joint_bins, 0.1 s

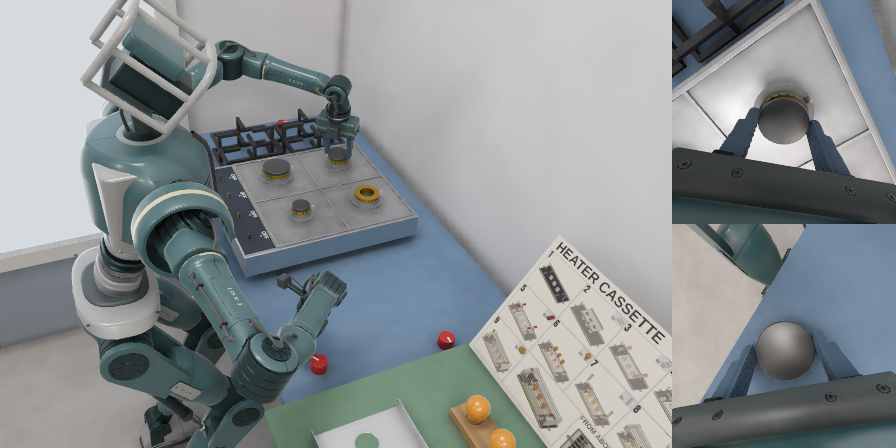R joints 47 83 -74 130 -86 73 -92, 235 -269 21, -29 29 -91, 71 70 0, 67. L joints 101 35 -108 75 -86 80 -96, 580 243 134, 10 10 -99, 70 -71 0, 57. Torso joints 342. Base. Camera -85 -1105 1066, 35 70 -62, 91 -41 6

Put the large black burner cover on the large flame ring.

128 128 128 128 128 128 128 129 125 126 131 119 135 131 120 107 128 128 128 128
